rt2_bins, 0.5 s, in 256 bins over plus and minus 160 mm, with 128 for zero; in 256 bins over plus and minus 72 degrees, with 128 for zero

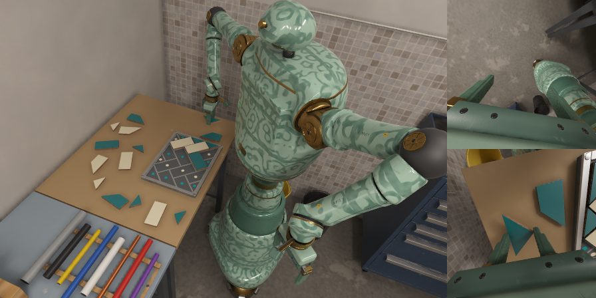R 115 -395 848, 0 0 -100, 65 76 0, 48. L 212 441 997, 0 0 -100, -1 -100 0, 110. Base. Camera 599 713 1808, -33 -64 -69, -92 39 8

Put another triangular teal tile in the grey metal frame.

0 211 183 135 128 127 104 166 128 128 128 128 128 128 0 128 128 128
